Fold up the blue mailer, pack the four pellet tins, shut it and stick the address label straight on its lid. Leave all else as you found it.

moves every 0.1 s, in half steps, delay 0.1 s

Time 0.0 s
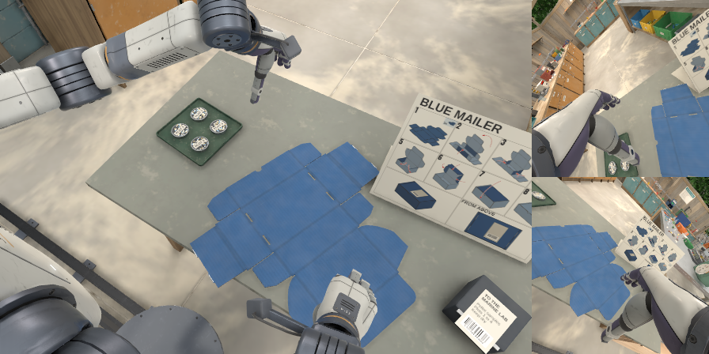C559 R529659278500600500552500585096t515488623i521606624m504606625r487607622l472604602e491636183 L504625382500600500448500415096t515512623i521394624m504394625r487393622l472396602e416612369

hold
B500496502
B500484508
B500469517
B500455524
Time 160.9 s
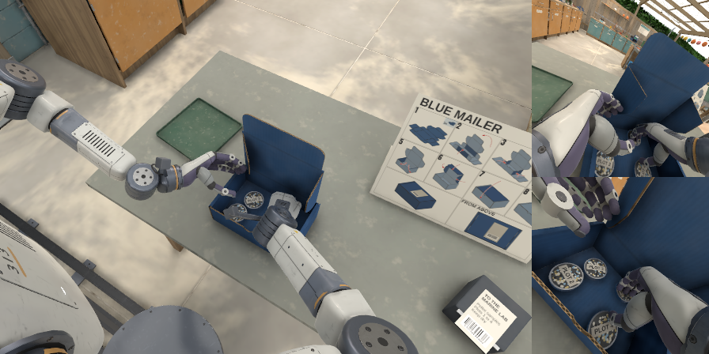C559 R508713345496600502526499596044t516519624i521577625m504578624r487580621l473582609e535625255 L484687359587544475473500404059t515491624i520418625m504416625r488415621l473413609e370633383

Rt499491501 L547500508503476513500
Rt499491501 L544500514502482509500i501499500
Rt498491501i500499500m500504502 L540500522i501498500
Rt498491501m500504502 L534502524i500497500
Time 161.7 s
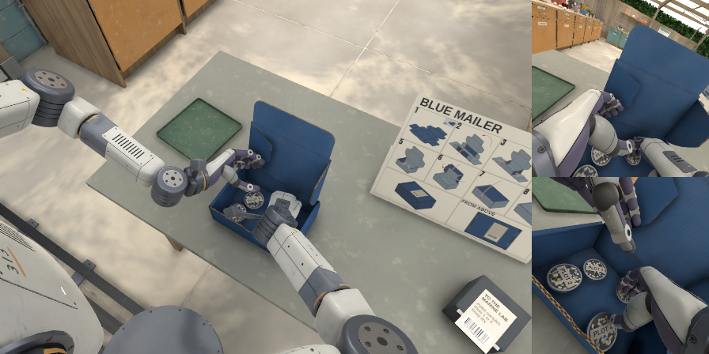C559 R508713346497600502527499596050t515516625i521580625m504580625r487580621l473582609e535625255 L496687364586551490488500401059t515491624i521416625m503417625r488415621l473413609e385636381

Rm499502501
Lm501497500
Lm501496500
Rm500501501
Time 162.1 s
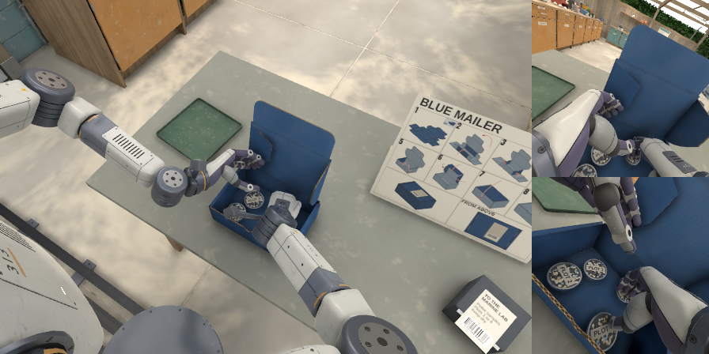C559 R508713345497600502526499596056t514510624i521580625m504581625r487580621l473582609e535625255 L496687363586551490488500401060t515491624i521416625m504417625r488415621l473413609e385636381

Rt499497500
Rt499499500m500500501
Rt500501500
Rt500502500
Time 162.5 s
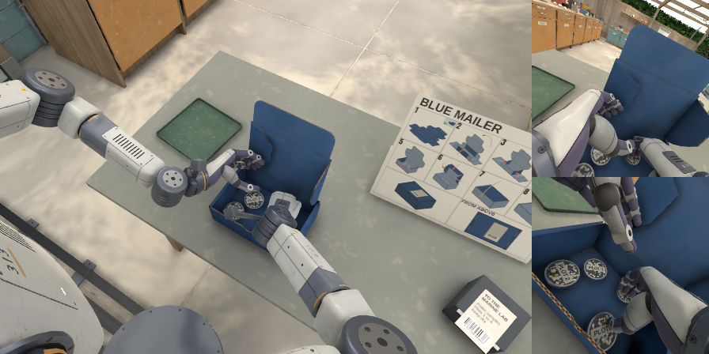C559 R508713345497600502526499596058t514508624i521580625m504581625r487580621l473582609e535625255 L496687363586551490488500401060t515491624i521416625m504416625r488415621l473413609e385636381

Rt500503500m500499501
Rt500504501m500498502 Lm501496501
Rt500505501
R502504503500500500500t500506501
Rt500507500m500497501
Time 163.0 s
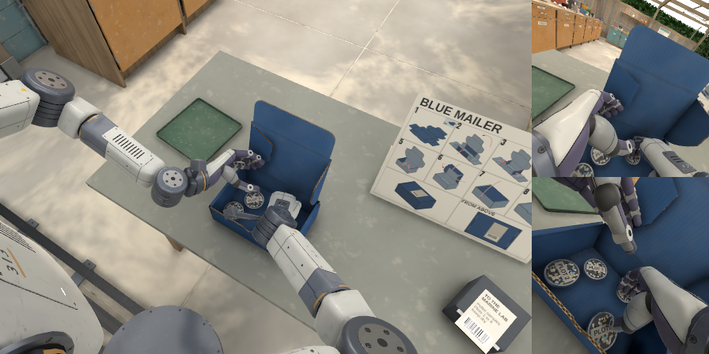C559 R508713345497600502526499597057t514509625i521580625m504581626r487580621l473582609e535625255 L496687363586551490488500401060t515491624i521416625m504415626r488415621l473413609e385636381

Rt500506499
Rt500502499
Rt501501500m500498500 Lm499499499
R500500500500500500500m500498499
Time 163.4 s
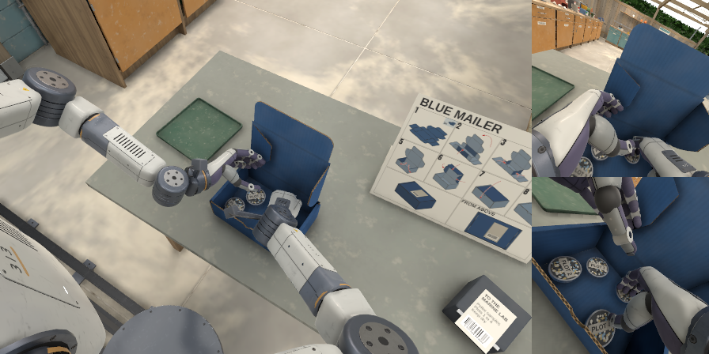C559 R508713346498600503526498597049t515516624i521580625m504580626r487580621l473582609e535626255 L496687364586550490488500401061t515491624i521416625m505414626r488415621l473413609e385636381

Rt500499500 Lm499500499
Rm500500499 Li500499500
Rm500501500 Lm500501500
Rt500499500 Lm500502500
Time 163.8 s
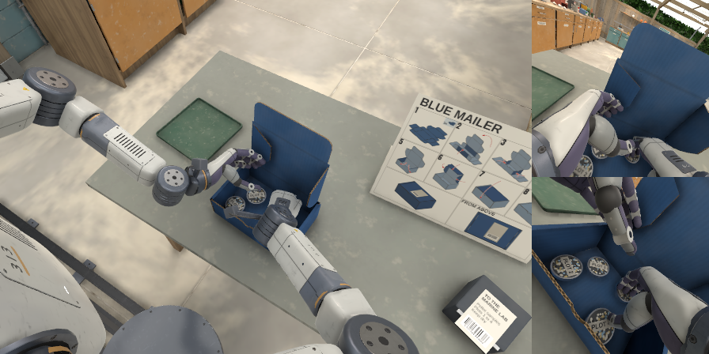C559 R508713346498600503526498597049t515515624i521580625m504578625r487580621l473582609e535626255 L496687364586550490488500401061t515491624i521417625m504414625r488415621l473413609e385636381

Rm500501500 L502502499i500498500e494512492
Le480532480
Le468546469
L500500500e465550462
